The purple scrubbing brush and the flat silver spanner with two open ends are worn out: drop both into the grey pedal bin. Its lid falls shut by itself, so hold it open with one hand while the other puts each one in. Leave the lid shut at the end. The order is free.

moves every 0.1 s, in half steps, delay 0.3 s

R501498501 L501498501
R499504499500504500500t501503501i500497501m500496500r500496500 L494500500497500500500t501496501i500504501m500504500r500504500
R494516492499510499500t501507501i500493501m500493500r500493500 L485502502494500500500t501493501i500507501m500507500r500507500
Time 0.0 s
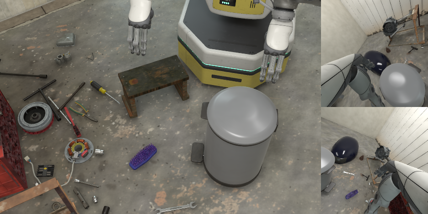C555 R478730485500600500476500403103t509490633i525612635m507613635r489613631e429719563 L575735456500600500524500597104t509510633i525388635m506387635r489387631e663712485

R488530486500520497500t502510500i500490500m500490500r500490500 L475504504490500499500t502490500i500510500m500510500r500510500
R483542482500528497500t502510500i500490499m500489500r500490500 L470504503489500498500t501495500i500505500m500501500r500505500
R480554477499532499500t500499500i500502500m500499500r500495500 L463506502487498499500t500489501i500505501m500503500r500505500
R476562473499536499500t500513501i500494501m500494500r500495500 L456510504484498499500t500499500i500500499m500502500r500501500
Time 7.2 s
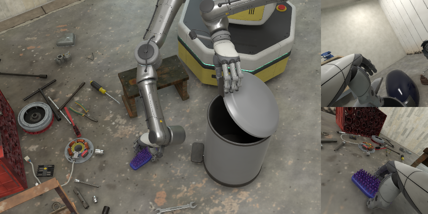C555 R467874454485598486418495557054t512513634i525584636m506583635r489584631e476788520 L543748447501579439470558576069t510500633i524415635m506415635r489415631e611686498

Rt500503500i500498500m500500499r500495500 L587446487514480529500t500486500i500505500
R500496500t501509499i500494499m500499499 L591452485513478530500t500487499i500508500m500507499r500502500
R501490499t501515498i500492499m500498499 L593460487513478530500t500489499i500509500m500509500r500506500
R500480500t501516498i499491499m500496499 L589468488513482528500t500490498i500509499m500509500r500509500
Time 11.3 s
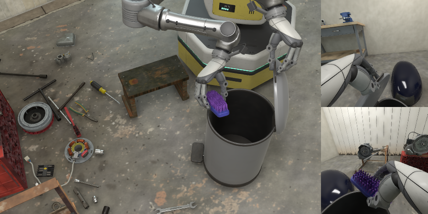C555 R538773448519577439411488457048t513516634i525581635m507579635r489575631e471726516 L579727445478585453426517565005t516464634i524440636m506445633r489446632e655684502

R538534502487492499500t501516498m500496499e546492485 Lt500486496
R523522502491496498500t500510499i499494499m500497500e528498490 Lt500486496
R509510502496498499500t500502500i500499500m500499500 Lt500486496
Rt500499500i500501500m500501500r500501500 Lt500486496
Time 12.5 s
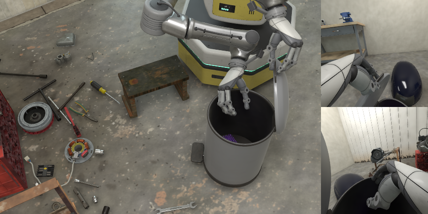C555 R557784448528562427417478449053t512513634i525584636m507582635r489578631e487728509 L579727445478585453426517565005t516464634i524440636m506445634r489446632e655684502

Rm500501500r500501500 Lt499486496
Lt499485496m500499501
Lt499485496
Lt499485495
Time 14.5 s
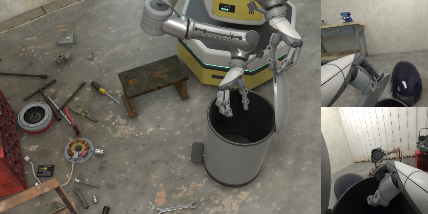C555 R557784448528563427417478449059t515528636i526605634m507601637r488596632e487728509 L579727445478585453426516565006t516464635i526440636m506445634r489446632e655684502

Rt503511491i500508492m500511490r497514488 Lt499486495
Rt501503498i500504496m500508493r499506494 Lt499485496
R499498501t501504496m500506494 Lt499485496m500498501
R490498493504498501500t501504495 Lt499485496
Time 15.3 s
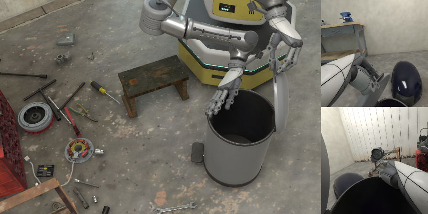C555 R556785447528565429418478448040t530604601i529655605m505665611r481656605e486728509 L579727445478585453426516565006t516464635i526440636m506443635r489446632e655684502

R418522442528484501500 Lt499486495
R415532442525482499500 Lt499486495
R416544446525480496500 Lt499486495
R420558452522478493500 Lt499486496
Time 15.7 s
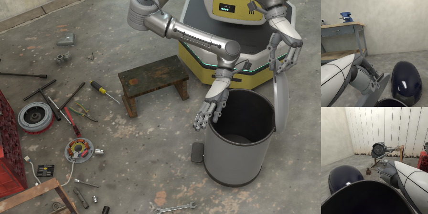C555 R543788437530577444422485439040t530604601i529655604m505665610r481656605e476726514 L579727445478585453426516565006t516464635i526440636m506444634r489446632e655684502

R426570457519478490500 Lt499485496
R436582464518478492500 Lt499485496
R443592468514480494500 Lt499485496
R453600471510480495500 Lt499485496
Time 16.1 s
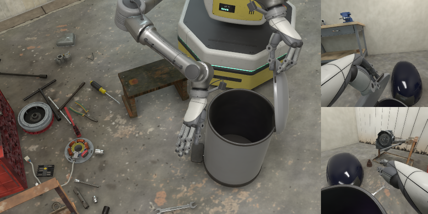C555 R526800426540584464433500426039t531605601i529655605m505665610r481656605e463732520 L579727445478585453426517565006t516464634i525440636m506445634r489446632e655684502

R462602474508480497500 Lt499485496m500501500
R472602477506482500500 Lt499485495
R482600481503482503500 Lt499485495m500500499
R491602484500482506500 Lt499485495i497512495m500500499
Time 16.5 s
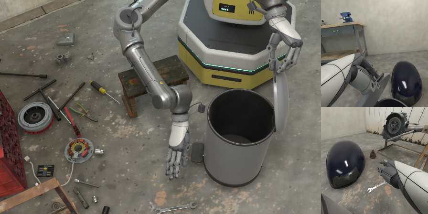C555 R515821420547586481446512417039t531605601i529655605m505665610r481656605e460747521 L579727445478585453426517565006t516464635i526440636m506445634r489446632e655684502

R495602485498482509500 Lt499486495i497511495
R499600486495484512500 Lt499486496i498511496m500501500
R504596487492484515500 Lt499486496
R505586491491486513500 Lt498486496i499512496
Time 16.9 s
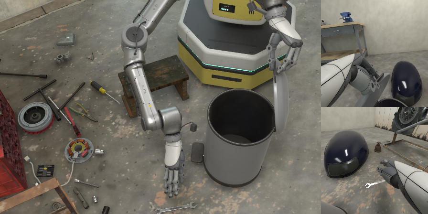C555 R512843416547588491458513410039t531605601i529655605m505665610r481656605e464765519 L579727445478585453426517565005t516464634i525440636m506445633r489446632e655684502

R508578494491488513500 Lt499486495
R507558495492492512500 Lt499486495i498511495
R505538497495496509500 Lt499485495
R501520499496498504500 Lt499485496
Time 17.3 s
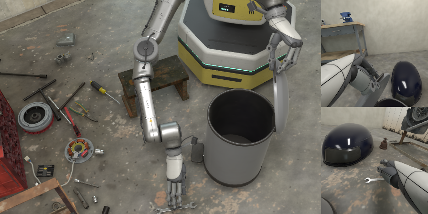C555 R512863413540591492468506405039t531605601i529655605m505665610r481656605e474782518 L579727445478585453426517565005t516464634i525440636m506445633r489446632e655684502

R503508500 Lt499485496
R503502500 L499498501t498485496
Lt498486496
Lt498486496
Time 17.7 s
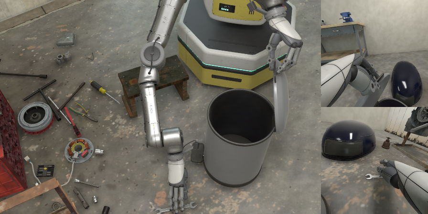C555 R512870413535593491472501404039t531605601i529655605m505665610r481656605e480789518 L579727445478585453426517565005t516464634i525441635m506445633r489446632e655684502

Lt498486495
Lt498486495
Lt498486496
Lt498486496
Lt498486496
Lt498485496
Lt498486496
Lt498486496
R500496503 Lt498486495
Lt498486495
R501496501 Lt498486496
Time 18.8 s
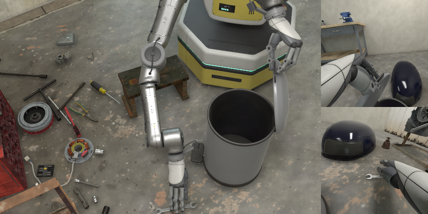C555 R512871412535593490472501404039t531605601i529655605m505665610r481656605e481789518 L579727445478585453426516565005t516464634i525440635m506445633r489446632e655684502

Lt498486496
Lt498486496
R501500501 Lt498486496
R501506501500498503500 Lt498486496
R504516501499496504500 Lt498486496
R504524501498496509500 Lt498486496
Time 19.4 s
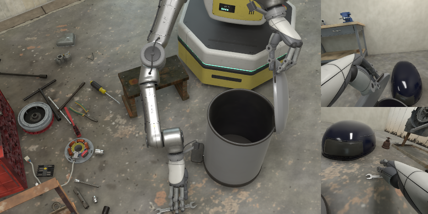C555 R512871413535593490472501404039t531605601i529655605m505665610r481656605e481789518 L579727445478585453426516565005t516465634i525441635m506445633r489446632e655684502

R506528503498496509500 Lt498486496
R504526501 Lt498486496
R501522501500500503500 Lt498486496
R501514501 Lt498486496
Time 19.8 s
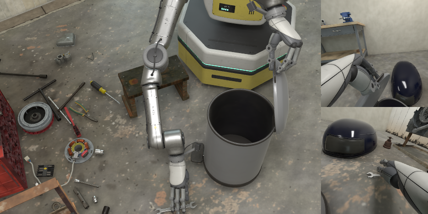C555 R513874413532594491474499403039t531605601i529655605m505665610r481656605e484791518 L579727445478585453426516565005t516465634i525440635m506445633r489446632e655684502

R500506503 Lt498486496
R499502507500498503500 Lt498486496
R496498510 Lt498486496
R497494516503496503500 Lt498486496
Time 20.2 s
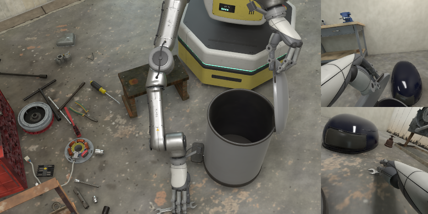C555 R513879413530595491475499403039t531605601i529655605m505665610r481656605e489795518 L579727445478585453426516565005t516464634i525440635m506445633r489446632e655684502

R494494522504494504500 Lt498486496
R491494525506492505500 Lt498486496
R490494529507492504500 Lt498486496
R489494530509492505500r499499501 Lt498486496
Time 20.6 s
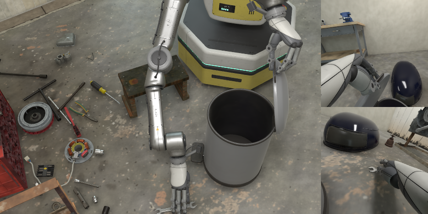C555 R513880415528596492477499403039t531605601i529655605m505665610r481656605e486794518 L579727445478585453426516565005t516464634i525440635m506445633r489446632e655684502

R490494532507492507500r499499501 Lt498486496
R492494533507492504500 Lt498486496
R489494533507492504500r499499502 Lt498486496
R489492536509492502500 Lt497486496
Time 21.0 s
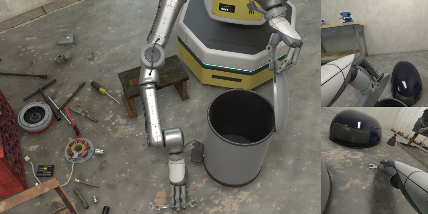C555 R510879420524597498483503402039t531605601i529655605m505665610r482657604e479791519 L579727445478585453426516565005t516464634i525440635m506445633r489446632e655684502

R492492539508494500500 Lt497486496
R494492540508496500500r499500500 Lt497486496
R494492540510496498500r499499501 Lt497486496
R492492539510498498500 Lt497486496
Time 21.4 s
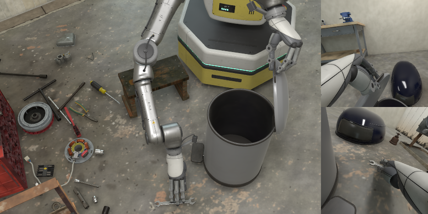C555 R508878428521598504488507401039t531605601i529655605m505666610r481657604e472786521 L579727445478585453426516565005t516464634i525440635m506445633r489446632e655684502

R492494539510498498500m499499502r500498501 Lt497486496
R493494537507496498500 Lt497486496
R493494532507496498500m499498502r501500500 Lt497486496
R496494523m499496505r501501499 Lt497486496
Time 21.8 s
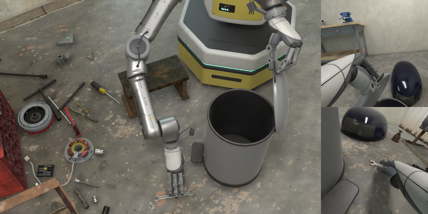C555 R506877436521597510491512401039t531605601i529655605m506667609r480657605e464783524 L579727445478585453426516565005t516464634i525440635m506445633r489446632e655684502

R498494514m499494506 Lt497486496
R500488506500504500500m499499500 Lt497486496
R498478496496510502500m500501498 Lt497486495
R495470482490516505500m500503496 Lt497486495
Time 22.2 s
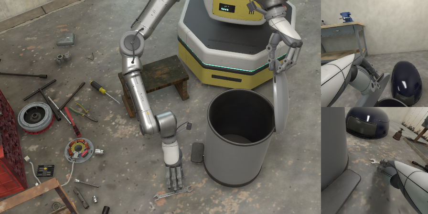C555 R505876443521597514493516401038t531605601i529655605m505665612r481656605e459780527 L579727445478585453426516565005t516464634i525440635m506445633r489446632e655684502

R490468469486518506500 Lt497486496
R485472454485520505500 Lt497486496
R483476441485522505500 Lt497486496
R479480433485522508500 Lt497486496
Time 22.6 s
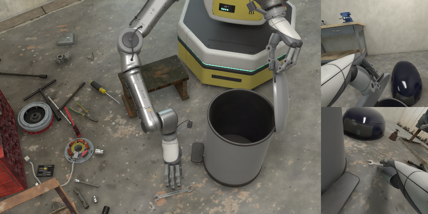C555 R504872442521597509486512402038t531605601i529655605m504664611r481656605e458776526 L579727445478585453426517565005t516464634i525441635m506445633r489446632e655684502

R478484435485518508500 Lt497486496
R482488449488514505500 Lt497486496
R488492465490510505500 Lt497486496
R495494482 Lt497486496
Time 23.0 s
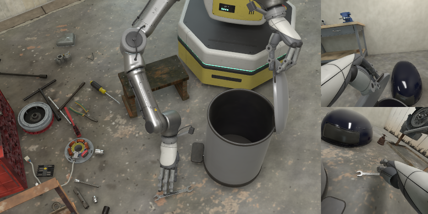C555 R500867429517598495470500405038t531605601i529655605m504665610r481656605e463773522 L579727445478585453426517565005t516465634i525441635m506445633r489446632e655684502

Lt497486496
Lt497486496
Lt497486496
Rt500499501i500500501 Lt497486496
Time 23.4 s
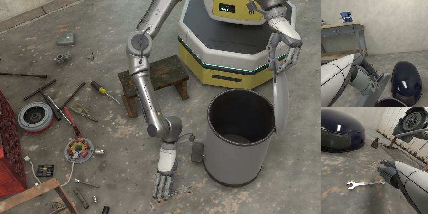C555 R497866421514598487463493407038t531605601i529655605m504665610r481656605e468774519 L579727445478585453426517565005t516465634i525441635m506445633r489446632e655684502

Rt496486514i497493508m500488511r500496504 Lt497486496
Rt489452532i492479519m499439526r501464523 Lt497486496
Rt483416534i490470523m501396501r505412515 Lt497486496
Rt483406519i491472518m502402464r508396471 Lt497486496
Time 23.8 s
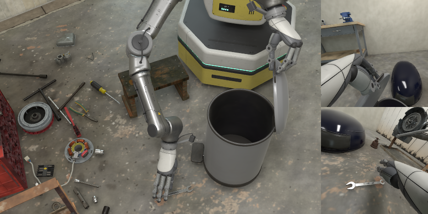C555 R497866421514598487463493407039t531605601i529655605m504665610r481656605e468774519 L579727445478585453426516565005t516465634i525440635m506445633r489446632e655684502

Ri495476512m503446446r507429448 Lt497486496
Rt494461495r503476454 Lt497486496
Rm501499489 Lt497486496
Rt499493498m500500497r500500493 Lt497486496
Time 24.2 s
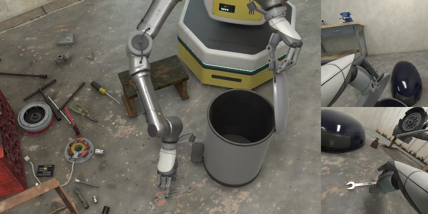C555 R497866421514598487463493407049t515528638i518626628m505562615r486567619e468774519 L579727445478585453426516565005t516464634i525440635m506445633r489446632e655684502

R500502500503500500500t500502500i500498501 Lt497486496
R503510497506496500500t501505500i500495501 Lt497486496
R505516491510492501500t501506500i500496501 Lt496486496
R505522486513488501500t501504500i500495500 Lt496486496
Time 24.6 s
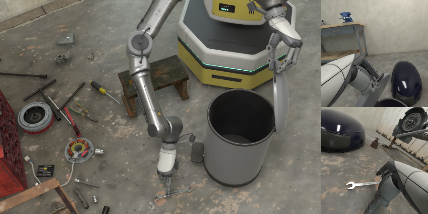C555 R497866420514598487463493407073t509490633i516612634m507548582r489543573e468774519 L579727445478585453426516565005t516464634i525440635m506445633r489446632e655684502

R504526487513488498500t500505501i500494501m500500499r500500499 Lt496486496
R503526494507492498500t500500501i500498500m500499500 Lt496486496
R501520499m500499500 Lt496486495
R501512499t500499499 Lt496486495
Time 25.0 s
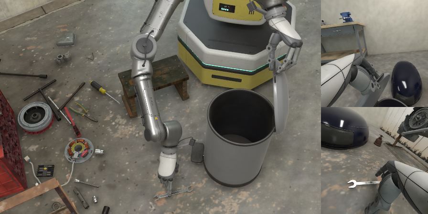C555 R498869419514599495468500405064t510497633i516607635m507547580r489543572e473778517 L579727445478585453426516565005t516464635i525440635m506445633r489446632e655684502

R499508501i500499500r500500501 Lt496486496
R500504506500500500500t501504500i500495500m500501500 Lt496486496
R500500508t501507500i500492500 Lt496486496
R499500513t502509500i500488498 Lt496486496
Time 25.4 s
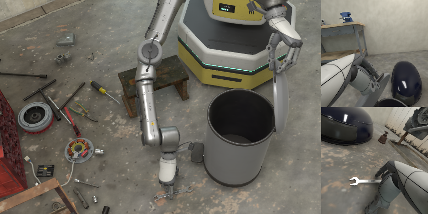C555 R498874418515599499472503404062t510497634i516604636m507546580r489543571e478784517 L579727445478585453426516565005t516464634i525441635m506445633r489446632e655684502

R498500517t502510496i500487495 Lt496486496
R498500517t501507497i500494499 Lt496486496
R499498516t499502501i500499503m500500499r500500498 Lt496486496
R498496517t499500503i500500504m500500496r500500497 Lt496486496
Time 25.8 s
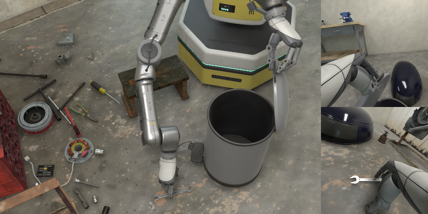C555 R498875419514599499472503404052t511504634i516599635m507547580r489543572e476784518 L579727445478585453426516565005t516465634i525441635m506445633r489446632e655684502

R498498517t500504501i500493500r500500497 Lt496486496
R498500517t501508498i500489497m500500497r500500497 Lt496486496
R498500517t500506497m500500497r500501497 Lt496486496
R499498516t500503498i500496498 Lt496486496
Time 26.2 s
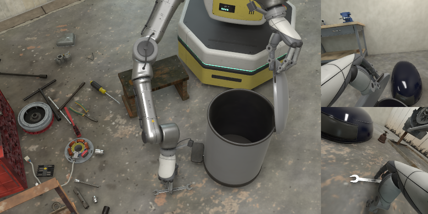C555 R498875423515599499472503404045t512510634i517595636m507547579r489543570e472782519 L579727445478585453426516565005t516464634i525440635m506445633r489446632e655684502

R499496516t499500500r500501498 Lt496486496
R498496511t499500500m500500499 Lt496486496
R499496507t499500500m500500499 Lt496486496
R500488503497498500500t499501499i500499500m500500499r500500499 Lt496486496
